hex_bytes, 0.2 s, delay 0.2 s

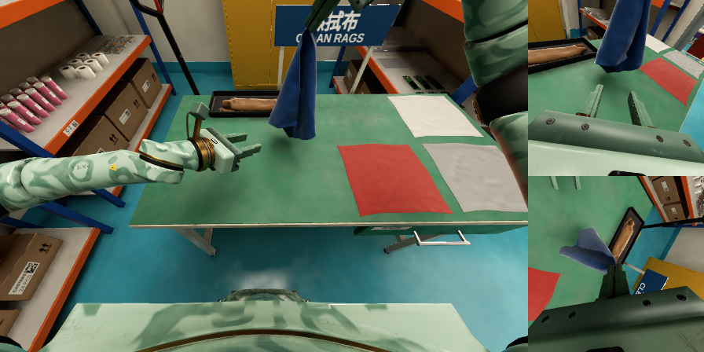R 95 115 433, -35 84 42, -64 -54 54, 2. L -38 328 323, 67 40 62, 68 -2 -73, 45. Base. Head 0 56. Camera 1264, 0 83 56, 100 0 0

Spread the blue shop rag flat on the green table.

7F67F67FA7EB8746A9FFF7DB79F7C37867FE83696C800800800800800
